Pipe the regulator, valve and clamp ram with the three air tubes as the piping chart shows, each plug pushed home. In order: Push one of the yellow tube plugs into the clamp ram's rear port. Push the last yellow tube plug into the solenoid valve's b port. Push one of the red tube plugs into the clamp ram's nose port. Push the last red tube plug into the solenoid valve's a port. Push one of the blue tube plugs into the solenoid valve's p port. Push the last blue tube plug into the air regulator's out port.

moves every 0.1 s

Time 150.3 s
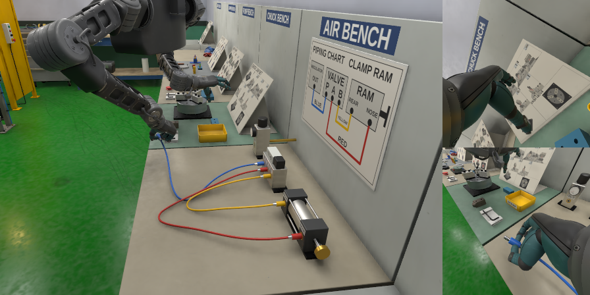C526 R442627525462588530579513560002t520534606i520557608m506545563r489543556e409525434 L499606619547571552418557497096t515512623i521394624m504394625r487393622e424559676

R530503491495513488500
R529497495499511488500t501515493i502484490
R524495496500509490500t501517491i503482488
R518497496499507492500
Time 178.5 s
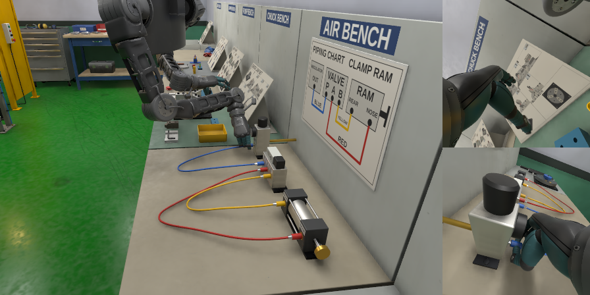C526 R531641540527596500498500400001t516534606i519556609m506544563r490543556e449586510 L499606619547571552418557497096t515512623i521394624m504394625r487393622e424559676

R510498501500511500500e516494509
R512498501500510499500t505519487i506475479m500501500e520492504
R513497501500508499500e519492503
R514497501500507499500t507520486i506475480e516493504
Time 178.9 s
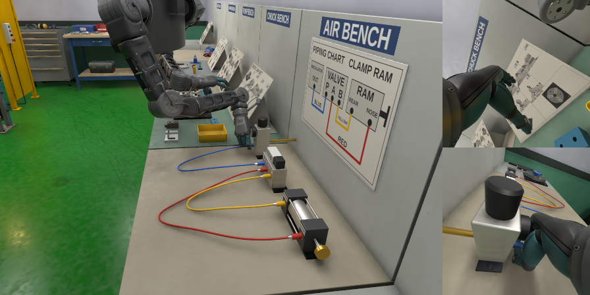C526 R532641540527596496484500401001t513535606i519556609m506545563r490543556e454584512 L498606619547571552418557497096t515512623i521394624m504394625r487393622e424559676

R514497501e514494503
R513497501500502499500e511495501
Re509496501
hold
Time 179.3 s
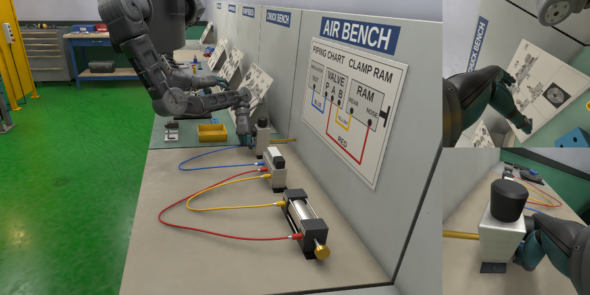C526 R534640540527596494480499402001t512535606i518556609m506545563r490543556e457583512 L499606619547571552418557497096t515512623i521394624m504394625r487393622e424559676

hold
hold
R509497501
R509497501501499500500e507497498
R506498500501494500500e503499490
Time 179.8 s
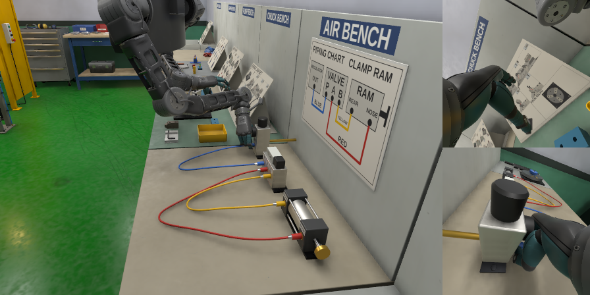C526 R534640540527596494481499402001t512535606i518557609m506545563r490543556e458582511 L499606619547571552418557497096t515512623i521394624m504394625r487393622e424559676

R502499499501489499500e496502484
R498500499501486500500
R495501498500486500500
R496501499500491500500
